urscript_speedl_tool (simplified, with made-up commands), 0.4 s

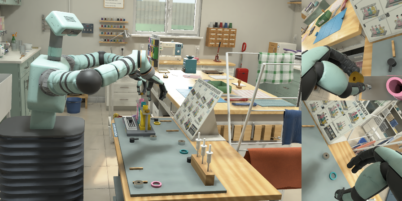R 38 356 1502, 0 100 0, 87 0 50, 45, tips 13 10 104, 20 68 105, 5 68 105. L -34 447 2006, 2 100 -2, -66 0 -75, 19, tips 13 -22 105, 20 -52 105, 6 -54 106. Base. Camera 631, 1 24 97, 100 -5 0

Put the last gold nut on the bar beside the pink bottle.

right: speedl(in_tool([-0.001, 0.000, 0.000, 0.00, 0.00, 0.00]), a=5)
right: rq_move(114)
right: set_thumb([0.000, 0.000, 0.000])
right: set_index([0.000, 0.000, 0.000])
right: set_middle([0.000, 0.000, 0.000])
left: speedl(in_tool([-0.004, 0.014, 0.029, 0.00, -0.01, -0.20]), a=5)
left: rq_move(243)
left: set_thumb([0.000, 0.010, 0.005])
left: set_index([0.003, -0.007, 0.004])
left: set_middle([-0.001, -0.007, 0.003])
set_base([0.000, 0.000, 0.000])
